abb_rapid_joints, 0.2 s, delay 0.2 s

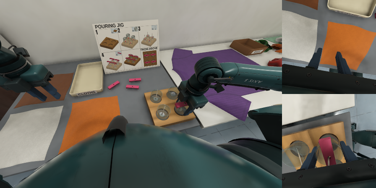R joints 74 74 -80 142 -97 90 -24, 286 -251 64, 0 0 -100, -100 -3 0, 60. L joints 108 67 -97 120 101 -95 53, 381 280 162, 0 0 -100, 0 -100 0, 39. Torso joints 305. Base. Head -12 52. Camera 103 -15 446, 61 -12 -78, -20 -98 0
T_ROB_R: MoveAbsJ [73.6,73.6,-79.6,141.6,-97.2,90.2,-24.3], vmax, fine, tool0;
T_ROB_R: g_MoveTo 59.8;
T_ROB_L: MoveAbsJ [107.8,66.6,-96.7,119.5,100.7,-95.0,53.0], vmax, fine, tool0;
T_ROB_L: g_MoveTo 39.0;
Set_torso [305.0];
Set_base [0.0,0.0,0.0];
Set_head [-11.5,51.6];

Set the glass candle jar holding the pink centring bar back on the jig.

T_ROB_R: MoveAbsJ [72.7,73.7,-80.2,141.5,-98.5,89.5,-24.4], vmax, fine, tool0;
T_ROB_R: g_MoveTo 55.6;
Set_head [-11.4,51.5];
